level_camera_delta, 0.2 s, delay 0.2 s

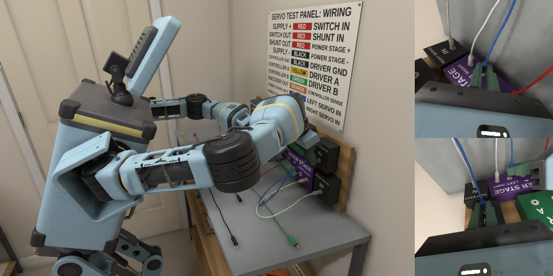R 295 421 711, 42 90 12, -27 0 96, 10. L 268 526 804, 56 74 -39, -21 58 79, 10. Base. Camera 594, -3 41 91, 100 7 0

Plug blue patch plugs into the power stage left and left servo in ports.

R510500503500500500490 L511500503500500500490 B500500500
